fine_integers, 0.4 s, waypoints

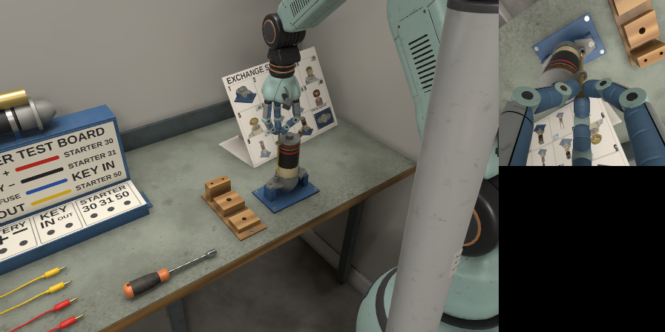R 497 -43 235, 0 0 -100, 85 52 0, 5, tips 0 -11 146, 8 5 146, -10 6 146. Base. Camera -173 501 744, 67 -45 -59, -56 -83 -1
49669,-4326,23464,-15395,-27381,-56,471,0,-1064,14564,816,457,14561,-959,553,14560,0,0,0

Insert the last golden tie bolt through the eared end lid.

49689,-4333,21849,-15392,-27372,-49,0,0,25,14022,-572,-263,13733,516,-280,13655,9,14,0
